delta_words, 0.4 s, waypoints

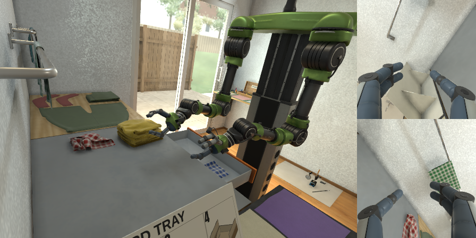R -81 331 760, -82 -5 -57, -19 -91 36, 55, tips 0 -37 146, 12 35 147, -12 35 147. L 115 339 589, -79 -4 -62, -28 92 29, 54, tips 0 36 145, 12 -35 146, -12 -35 146. Base. Camera 1382, 4 36 93, 99 -12 0

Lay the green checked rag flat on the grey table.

R left 78 up 37 near 94 tipaway 1 cw 3 tipleft 30t500500500i500500500m500500500 L left 121 up 43 near 101 tipnear 29 ccw 6 tipleft 7 open 1t500500500i500500500m500500500
